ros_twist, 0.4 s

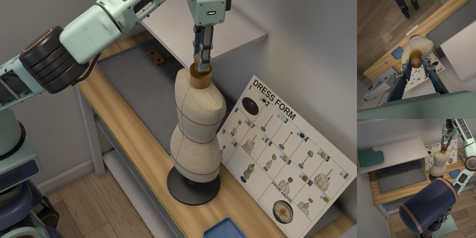R 496 -241 519, 0 0 -100, 38 92 0, 32. Base. Camera 22 -837 1168, 38 54 -75, 83 -56 1

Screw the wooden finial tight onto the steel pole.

twist: {linear: {x: 0.000, y: 0.000, z: 0.000}, angular: {x: 0.00, y: 0.00, z: -0.26}}
gripper: {position: 0.000}
cmd_vel: {linear: {x: 0.000, y: 0.000}, angular: {z: 0.000}}
